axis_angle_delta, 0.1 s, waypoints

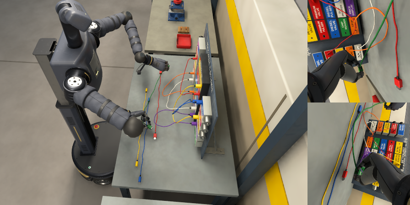R 403 -187 67, 66 -51 -55, 61 79 1, 7, tips 15 32 124, 16 62 125, 7 45 64, -10 43 57, -22 41 52. L 533 265 124, 56 60 -57, -73 68 0, 6, tips 15 -33 124, 15 -61 125, 6 -45 62, -10 -43 56, -22 -42 51. Base. Camera 435 -960 1260, 0 62 -78, 100 -1 0

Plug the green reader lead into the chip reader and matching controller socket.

right position: 5.0 -5.0 0.0; rotation: -0.02 -0.06 1.00 17.4; gripper: 0.0; thumb: 0.1 1.3 -0.4; index: 0.2 -1.2 -0.4; middle: 0.0 0.0 -0.1; ring: 0.0 0.0 0.0; little: 0.0 0.0 -0.1
left position: 2.9 -7.0 3.0; rotation: -0.02 0.00 -1.00 13.8; gripper: 0.0; thumb: 0.1 -1.6 -0.5; index: 0.2 1.4 -0.5; middle: 0.0 0.0 0.0; ring: 0.0 0.1 0.0; little: 0.1 0.0 0.1
base: 0.0 0.0 0.0
